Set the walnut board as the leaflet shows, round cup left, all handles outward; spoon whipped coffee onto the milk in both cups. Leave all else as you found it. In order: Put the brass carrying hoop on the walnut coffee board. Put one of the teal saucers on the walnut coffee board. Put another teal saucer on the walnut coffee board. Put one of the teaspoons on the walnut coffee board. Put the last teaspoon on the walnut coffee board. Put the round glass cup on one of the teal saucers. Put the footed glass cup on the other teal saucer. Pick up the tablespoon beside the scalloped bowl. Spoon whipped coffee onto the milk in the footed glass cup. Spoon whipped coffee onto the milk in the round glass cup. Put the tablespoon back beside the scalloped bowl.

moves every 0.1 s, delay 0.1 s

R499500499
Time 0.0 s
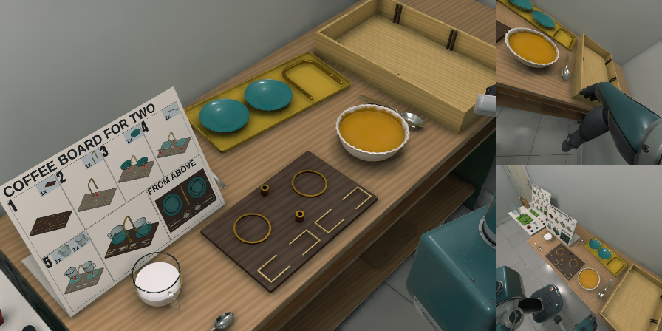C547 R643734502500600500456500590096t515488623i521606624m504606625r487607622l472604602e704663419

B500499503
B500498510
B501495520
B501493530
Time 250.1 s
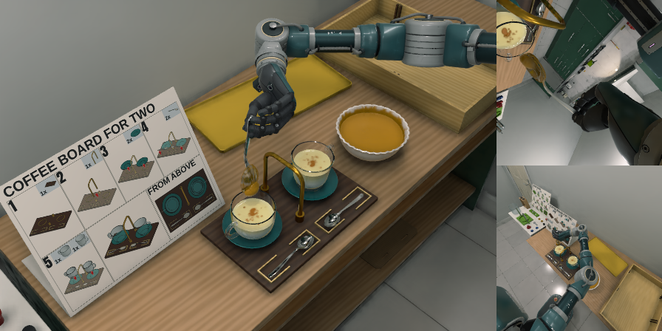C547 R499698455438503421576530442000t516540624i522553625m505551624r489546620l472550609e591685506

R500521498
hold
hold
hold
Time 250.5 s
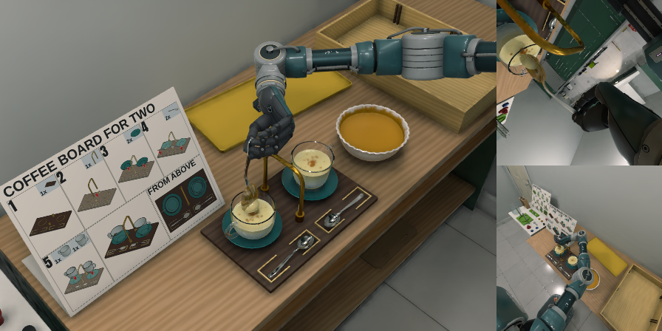C547 R499710455438503421576529442000t516540624i522553625m505551624r489546620l472550609e590690502

hold
hold
hold
hold
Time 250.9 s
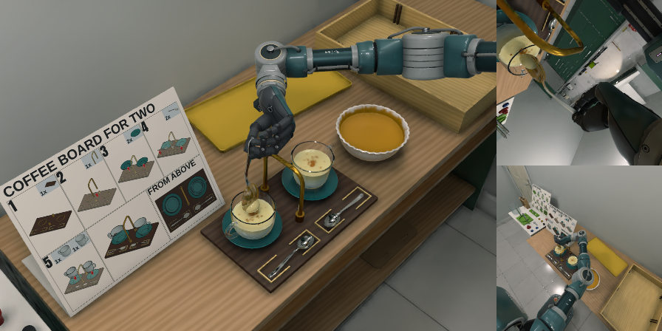C547 R499711455438503421576529442000t516540624i522553625m505551624r489546620l472550609e590690502

hold
hold
hold
hold
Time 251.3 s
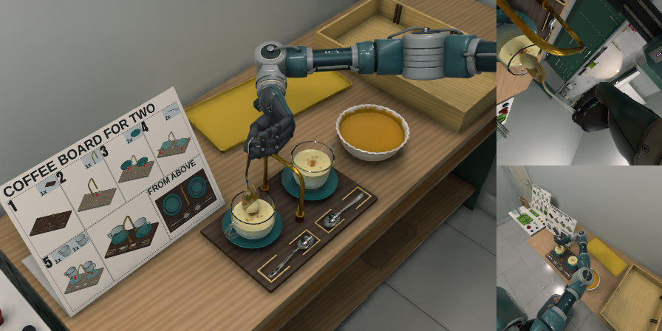C547 R499710455438503421576529442000t516540624i522553625m505551624r489546620l472550609e590690502

R501466499t500519493i498488495r500497498
R501443499
R501480499
R501534498
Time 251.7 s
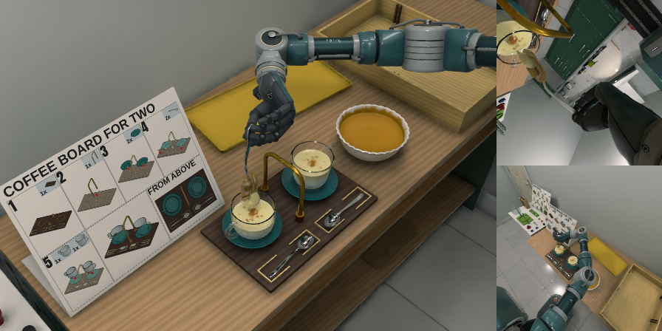C547 R499699456438503421576529442000t516540624i521554625m505551624r488545619l472550609e591686506

R500515498
R500467498e500484508
R502486499i499486494
R503539498
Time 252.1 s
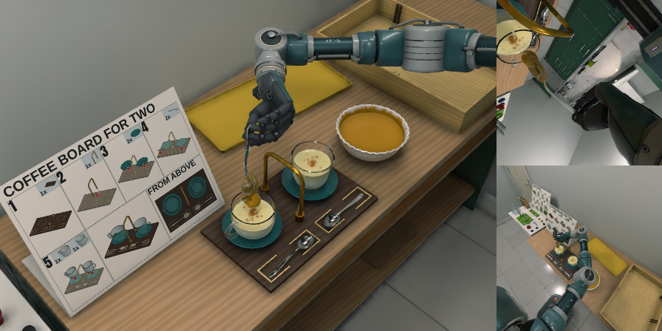C547 R498699456438503421576529442000t516541624i521554625m505551624r488545619l472550609e591685506

R501548498
R499521497t499519492i498488495
hold
R502500498
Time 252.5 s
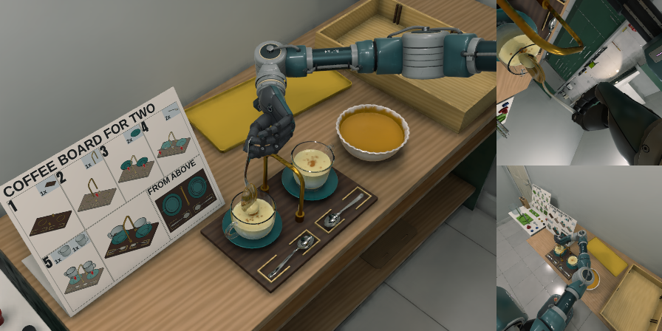C547 R498710456438503421576529442000t516540624i522553625m505551624r488545619l472550609e590689502

hold
hold
hold
hold
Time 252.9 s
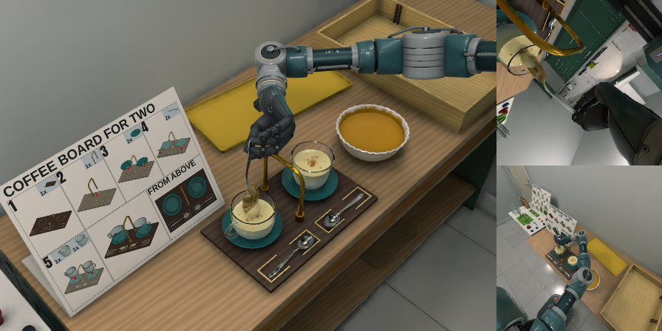C547 R499711455438503421576529442000t516540624i521554625m505551624r488545619l472550609e590690503

hold
hold
Ri499487494
hold
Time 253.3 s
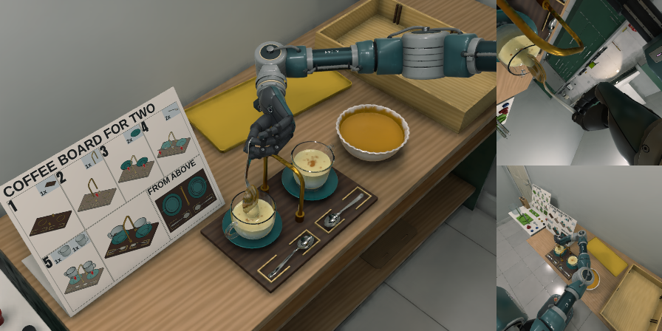C547 R499711455438503421576529442000t516540624i521554625m505551624r488545619l472550609e590690503

hold
hold
hold
hold
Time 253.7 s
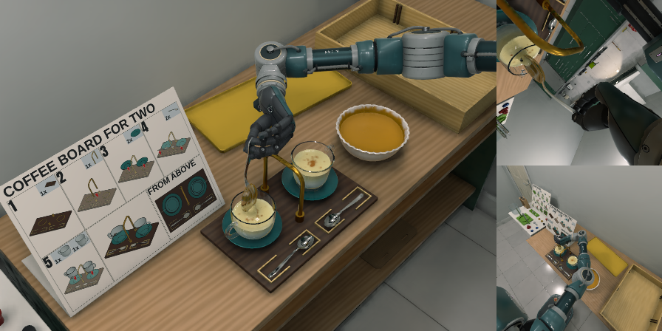C547 R499711455438503421576529442000t516540624i523553625m505551624r488545619l472550609e590690503

hold
hold
hold
hold
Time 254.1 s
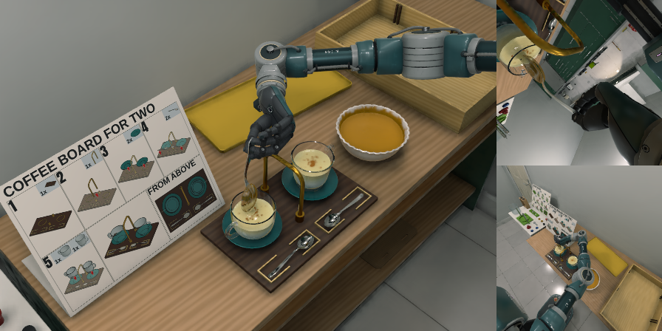C547 R499711455438503421576529442000t516540624i523553625m505551624r488545619l472550609e590690503

hold
hold
hold
hold
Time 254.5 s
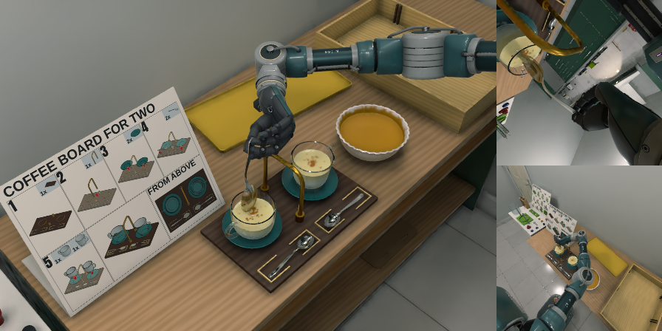C547 R499711455438503421576529442000t516540624i523553625m505551624r488545619l472550609e590690503

hold
hold
hold
hold
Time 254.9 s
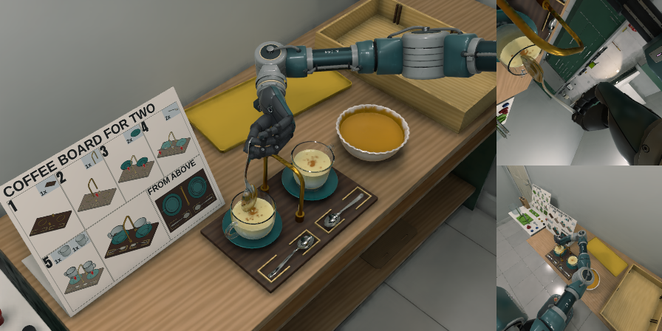C547 R499711455438503421576529442000t516540624i523553625m505551624r488545619l472550609e590690503

hold
Rt499520491
hold
R504498496502500503500
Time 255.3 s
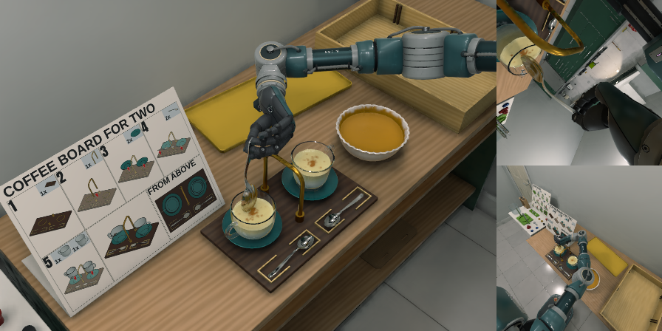C547 R499711455438503421576529442000t516540624i523553625m505551624r488545619l472550609e590690503

R507497492505500506500
R512495489509500509500
R515494486512500512500
R517494484513500514500
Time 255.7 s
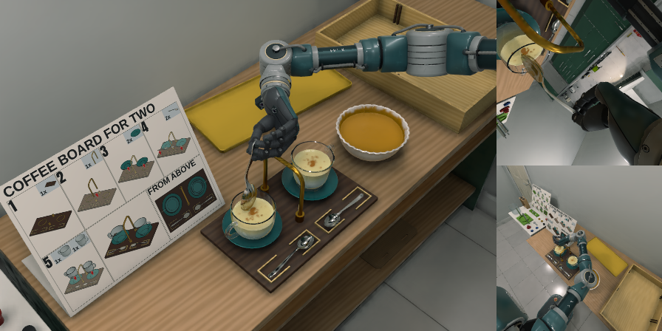C547 R501710453438504422573538444000t516540624i523553625m505551624r488545619l472550609e594690507

R517495483514500515500
R516496483514500514500
R516497483514500514500
R516498484514500514500
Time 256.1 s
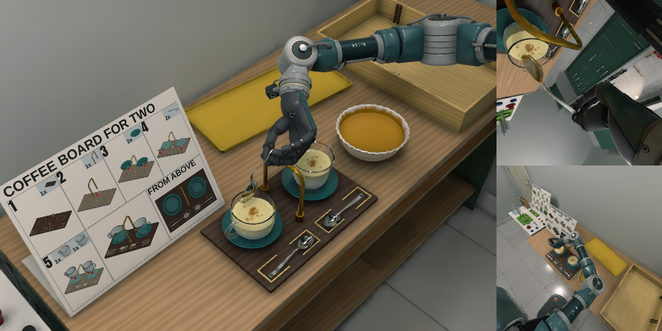C547 R508708447437506423563562454000t516540624i523553625m505551624r488545619l472550609e602689515

R516498485514500515500
R521491494513497514500
R527481506512493514500
R533474519510491512500
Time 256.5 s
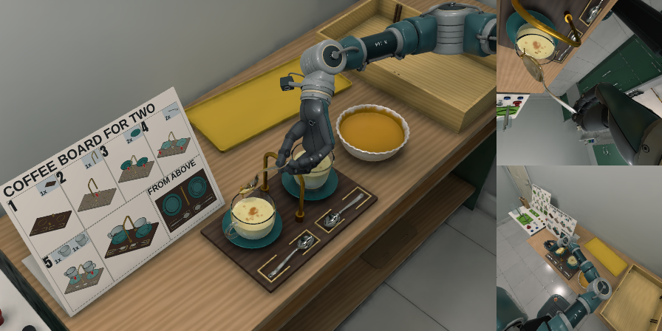C547 R515706442436508423549582468000t516540624i523553625m505551624r488545619l472550609e607685521

R537472525508490511500e530482523
R541476529507490508500e536484523
R543482531505492507500e542489521
R544492531503495504500
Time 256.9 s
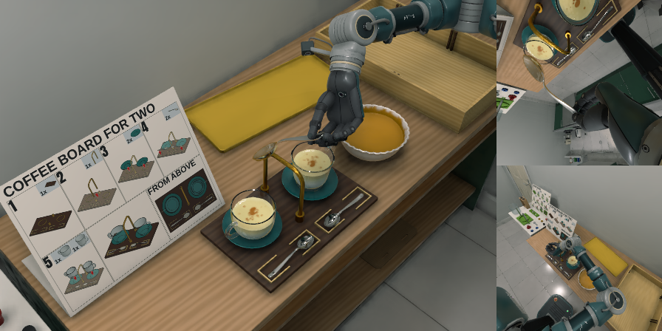C547 R530696452445509417538591485000t516540624i523553625m505551624r488544619l472550609e620678531

R545500532502497502500
R545508532501498501500
R544514531501498501500
R543518530
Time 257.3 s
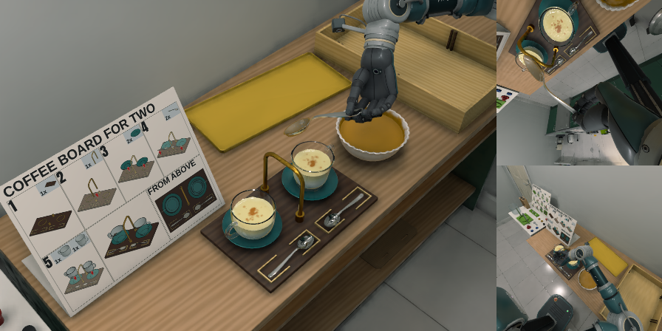C547 R549695465449510415534593490000t516540624i523553625m505551624r488544619l472550609e641677537

R543519530
R543520530500499500500
R542522530501499501500
R542523530
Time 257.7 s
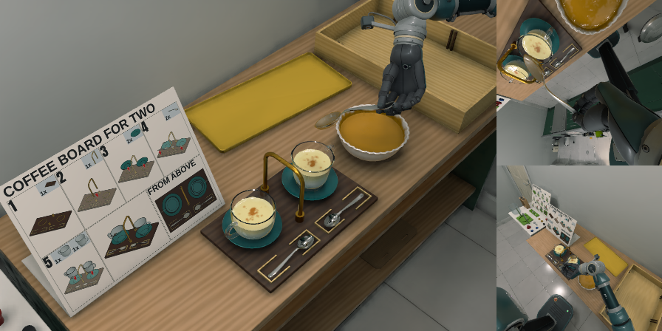C547 R567703479450510414534594491000t516540624i523553625m505551624r488544619l472550609e664677538

R541523530501499501500e546489491
R541522529e540487490
R541523529e536487489
R541524529500499500500e531488489
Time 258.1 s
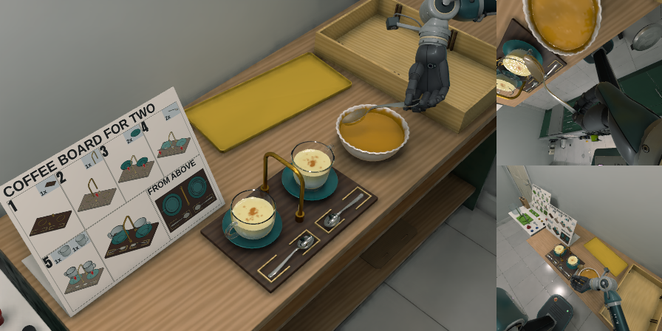C547 R582711490451510414533594492000t516540624i523553625m505551624r488544619l472550609e683674534

R539524528
R528527519501499501500
R515532509502499502500
R504535502502500502500
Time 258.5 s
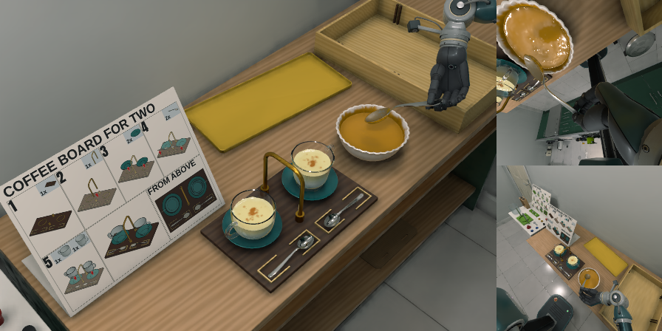C547 R600723503451510413532594492000t516540624i523553625m505551624r488544619l472550609e693670530

R500536499502500502500
R500536498502500502500
R501535498502500502500
R500530498502501503500
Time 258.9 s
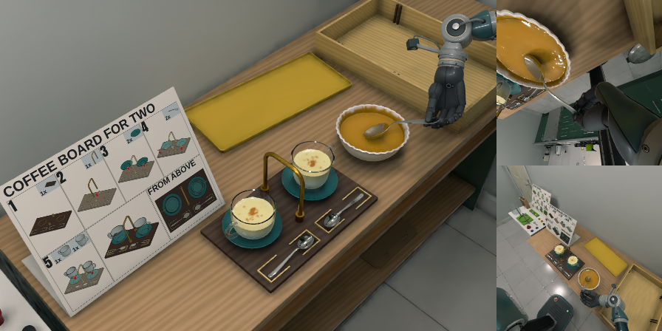C547 R601738504452510413529595495000t516540624i523553625m505551624r488544619l472550609e692674530

R499524499503501503500
R497517501503500505500t499521491i497486494m499494497r501499500
R496512502504500506500
R496507501505500508500
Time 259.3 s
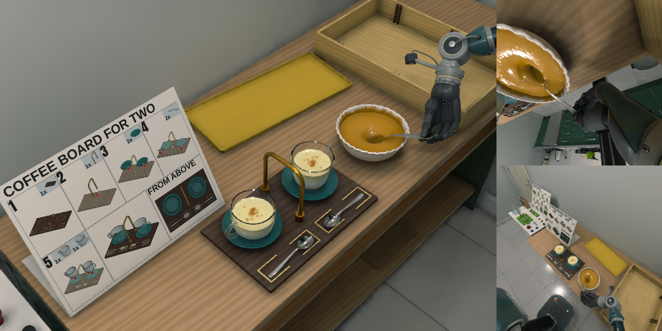C547 R601749504451510413525597497000t516540624i522553625m505551624r488544619l472550609e690678530

R497503500506501509500t500520491m501496498r500499500
R501498498507501511500
R505493495509500514500
R508491494510500516500t502520491i500484493r499501500
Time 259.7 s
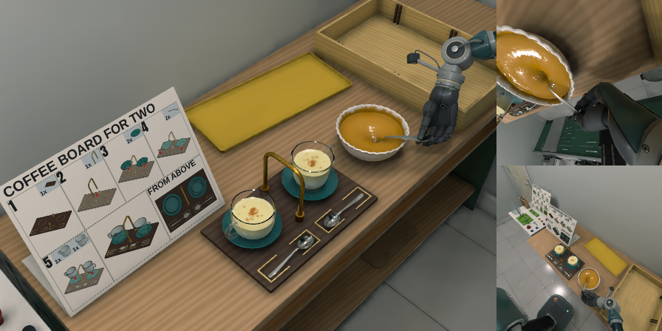C547 R599751505449510414512599505000t515541624i519554625m504550624r489544620l472550609e692678529

R508490494510500517500
R506488495510500516500
R504486496508500514500
R503488497506500511500
